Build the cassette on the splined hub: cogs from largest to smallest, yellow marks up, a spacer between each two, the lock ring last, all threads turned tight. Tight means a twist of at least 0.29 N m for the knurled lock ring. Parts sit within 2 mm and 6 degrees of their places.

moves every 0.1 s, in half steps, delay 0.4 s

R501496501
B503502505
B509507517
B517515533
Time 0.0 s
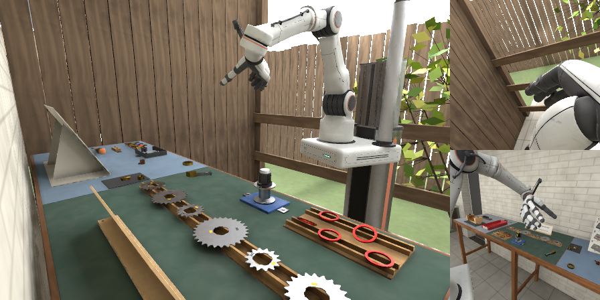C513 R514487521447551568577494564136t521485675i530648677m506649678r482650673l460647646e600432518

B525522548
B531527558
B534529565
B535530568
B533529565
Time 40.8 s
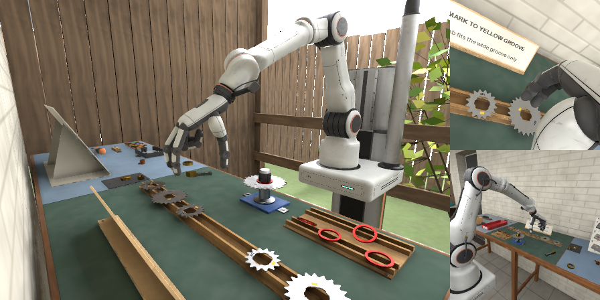C513 R479549414500600500405500468111t521500676i534632678m509633678r486557593l470555585e589448484

R479514502500506503500
R493502501
hold
hold
hold
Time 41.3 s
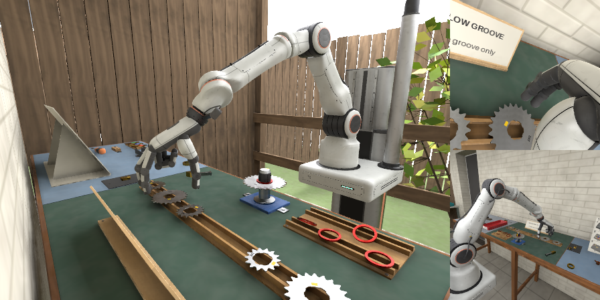C513 R460563415499600500401500483111t521500676i534632678m509633678r486557593l470555585e574457476

R500498500t500502500i500498500m500498500
R500502500t500504500i500499500l500500499
R503510500t501508501i500497500m500496500r500500497l500501497
R503516500t500502500i500499500m500499500r500500501l501500500
R501518501t500498500r500500501l500500501
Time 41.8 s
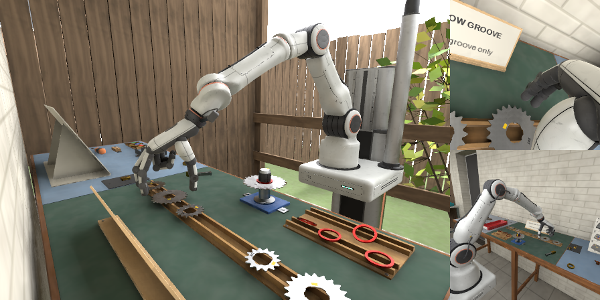C513 R459563415498600500401498484111t521500676i534632678m509633678r486557593l470555585e573458475

R500516503
R500510503t500498500
R501504501t500503500i500498500m500497500
Rt500504500i500496500m500495500l501500500
R501498501t500504500i500496500m500495500
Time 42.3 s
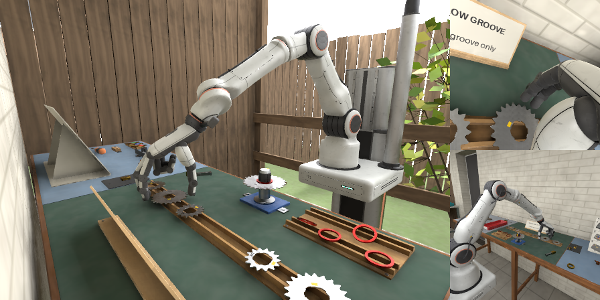C513 R459567414498600500401498484104t521505677i534630678m509630678r486557593l470555584e572459475

Rt500504500i500496500m500495500
Rt500504500i500496500m500499500
Rt500499500i500496500
Rt500503500i500499500m500498500
Rt500507500i500499500m500496500r500500497l500500497
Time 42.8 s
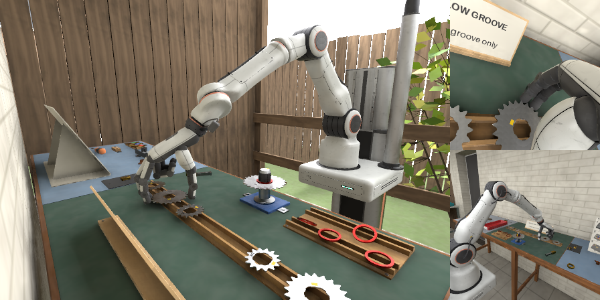C513 R459569414498600500401498484098t521506677i534626678m509626678r486557593l470555585e571459474

Rt500511500i500498500m500495499r500500496l501500496
R501492501i500497500r500500496l501501496
R501484501t500510500i499495500m500494499r500500496l501501496
R506464500499496501500m500493500r500500496l501501496
R510446499499490501500r500501496
R521434501500478500500r500501496l500501497
R534434500500464500500
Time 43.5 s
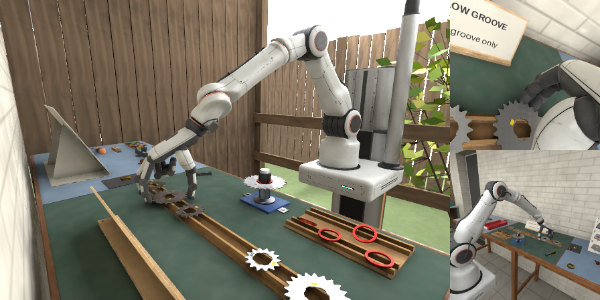C513 R459569414498600500401498484095t521508677i534624678m509625678r486557590l470556581e571459474

R542440500500460500500r500501496l500501497
R545446500500460500500
R548454500500458497500i500496500r499501497l500501497
R551458500499458496500
R552468498497454497500r499502499l500501499
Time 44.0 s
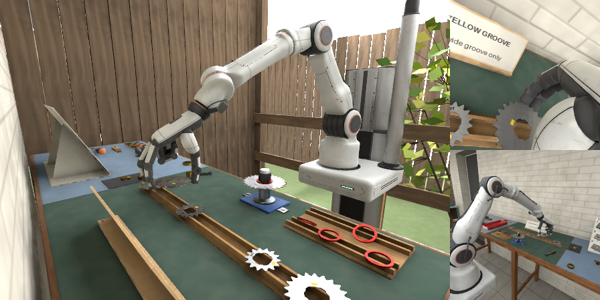C513 R464556414497600500405497468094t521508677i533624678m509624678r486558584l470558576e578454479

R557478500499452499500
R558488498499450499500
R564492498499446496500
R565496500499444496500
R566498498499442496500
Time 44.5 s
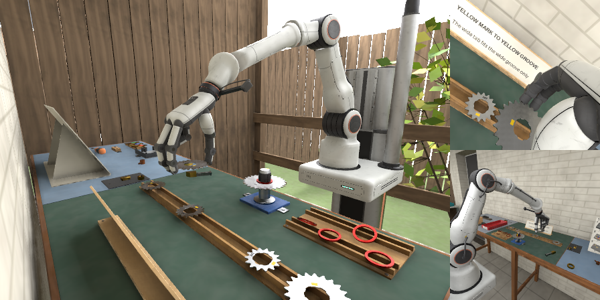C513 R477545414497600499426498433094t521508677i534623678m509624678r486559580l469559572e586448486

R569498498500440497500
R569496498500442497500
R571496500499442496500
R571498500500440494500
R569498498501440496500
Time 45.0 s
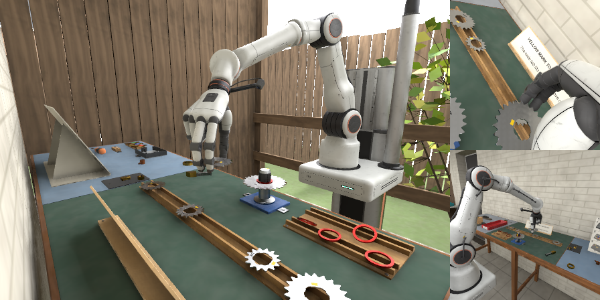C513 R494544413498600499469498405094t521508677i534623678m509624678r485560580l469559572e589447489

R569498498501440496500
R564500498501444496500
R555506498501448496500
R540512500501460496500
R523514503501476496500
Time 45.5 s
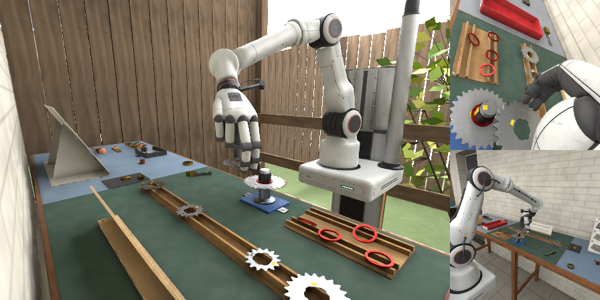C513 R513544412498600498525498403094t521508677i534623678m509624678r485560580l469559572e588447488

R511510503501490496500
R504502501
hold
hold
hold
